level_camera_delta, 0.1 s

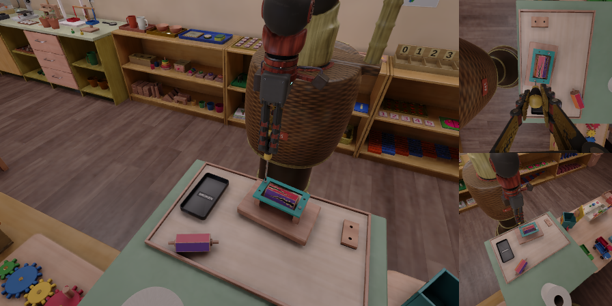R 97 373 481, 0 100 0, -36 0 -93, 24. Camera 1312, 0 65 76, 100 0 0

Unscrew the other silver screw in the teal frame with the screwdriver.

R500502501500557500491
